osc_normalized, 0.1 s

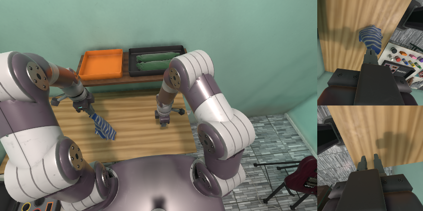R 368 -68 933, 0 0 -100, 100 -1 0, 24. L 394 287 1067, -1 1 -100, -99 -16 0, 1. Base. Head -6 56. Camera 13 -6 1644, 55 -6 -83, -10 -100 0

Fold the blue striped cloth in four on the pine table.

[0.000, 0.000, 0.000, 0.000, 0.000, 0.000, 0.49, -0.008, -0.067, 0.035, 0.002, -0.002, -0.037, 1.00, 0.000, 0.000, 0.000, 0.000, 0.000]
